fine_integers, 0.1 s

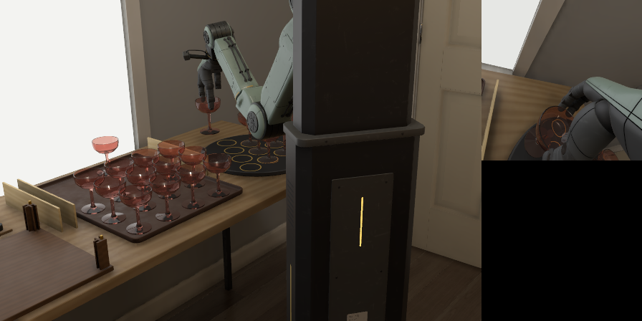R 703 164 987, 0 0 -100, 100 1 0, 76, tips 20 9 149, 31 104 150, 8 104 150, -13 52 67. Camera -1223 453 1509, 92 -19 -35, -21 -98 -3
70320,16360,98690,22094,22290,10,7578,1988,884,14898,3058,10371,15018,780,10372,14962,-1346,5205,6693

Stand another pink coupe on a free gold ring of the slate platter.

71935,12116,96578,21899,22482,10,6120,2025,2235,14837,2989,9534,15014,785,9873,14899,-1345,5213,6696
